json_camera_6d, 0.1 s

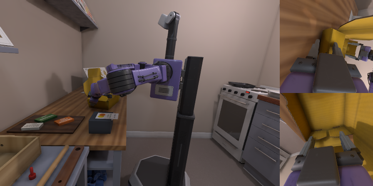R -263 -10 1220, -8 97 24, -98 -11 13, 85. L -330 58 955, -41 38 83, 16 -86 48, 46. Base. Camera 377, 7 -97 -23
{"right": {"position": [-0.263, -0.010, 1.220], "rotation": [-0.158, 0.225, -0.961, -0.984, -0.113, 0.135], "gripper": 0.085}, "left": {"position": [-0.330, 0.058, 0.955], "rotation": [-0.898, -0.333, -0.288, 0.165, -0.862, 0.480], "gripper": 0.046}, "base": [0.000, 0.000, 0.000]}

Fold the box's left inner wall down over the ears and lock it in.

{"right": {"position": [-0.266, 0.005, 1.225], "rotation": [-0.157, 0.220, -0.963, -0.986, -0.095, 0.139], "gripper": 0.086}, "left": {"position": [-0.326, 0.039, 0.985], "rotation": [-0.887, -0.403, -0.226, 0.177, -0.748, 0.639], "gripper": 0.046}, "base": [0.000, 0.000, 0.000]}
